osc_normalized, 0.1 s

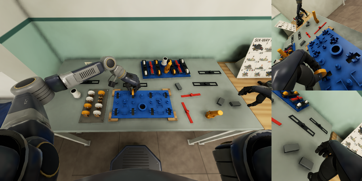R 410 -656 920, 0 0 -100, 100 4 0, 61, tips 15 9 124, 21 85 125, 4 85 125, -12 86 122, -27 87 109. L 476 15 916, -1 -3 -100, 3 100 -3, 9, tips 14 -33 124, 21 -56 127, 4 -57 125, -12 -49 122, -28 -51 109. Base. Head 0 55. Camera 106 -3 1446, 57 0 -82, 0 -100 0

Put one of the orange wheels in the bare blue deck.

[-0.002, 0.002, 0.003, 0.000, 0.000, 0.000, -0.28, 0.000, 0.000, 0.000, 0.000, 0.000, 0.000, 0.000, 0.000, 0.000, 0.000, 0.000, 0.000, 0.000, 0.000, 0.000, 0.000, 0.000, 0.000, 0.000, 0.000, 0.000, 1.00, 0.000, 0.000, 0.000, 0.000, 0.000, 0.000, 0.000, 0.000, 0.000, 0.000, 0.000, 0.000, 0.000, 0.000, 0.000, 0.000, 0.000, 0.000, 0.000, 0.000]
